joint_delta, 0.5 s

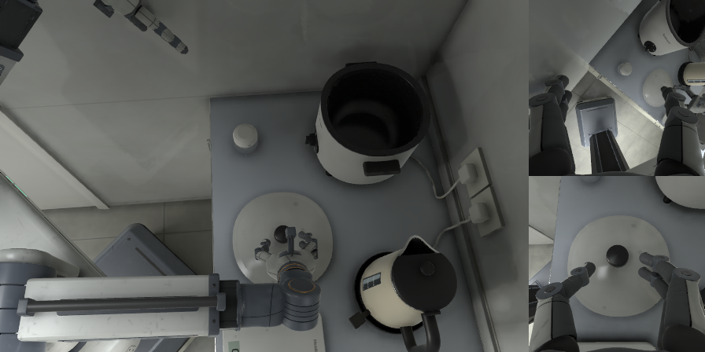R joints 47 81 12 37 -85 -7, 446 -374 93, 42 44 -79, 72 -69 0, 61, tips 0 -40 146, 12 39 147, -12 39 147. L joints -5 116 58 18 -94 95, 556 47 344, 32 -34 -88, -14 -94 31, 126, tips 0 75 145, 12 -74 147, -12 -74 147. Torso joints 662. Camera 256 -486 986, 29 26 -92, 65 -76 -1

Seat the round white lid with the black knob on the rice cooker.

R465460504501553504471t500511498i500490499m500490499
